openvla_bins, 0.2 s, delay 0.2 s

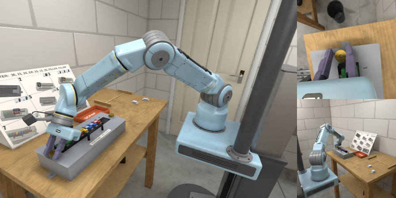R -317 167 463, -26 93 -25, -93 -18 31, 30. Camera 1325, 6 -93 -37

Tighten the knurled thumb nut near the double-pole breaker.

123 129 125 128 128 128 105
